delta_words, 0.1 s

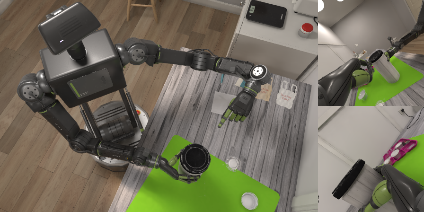R 115 1046 229, 95 0 32, 32 0 -95, 96, tips 16 -18 120, 21 104 124, 4 104 125, -12 103 121, -28 105 102. L 264 963 392, -27 89 -38, 51 47 72, 0, tips 33 -80 94, 28 -106 124, 5 -40 65, -10 -38 60, -22 -37 56. Camera 1956, -2 90 43, 100 2 0

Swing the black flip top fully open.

R right 0 tipaway 0 close 4t496515503i499483503m500492501r500493502l500500501 L left 16 down 9 near 7 tipnear 1 ccw 1 tipleft 1t500502500i500496497m500500499r500501499l500500499
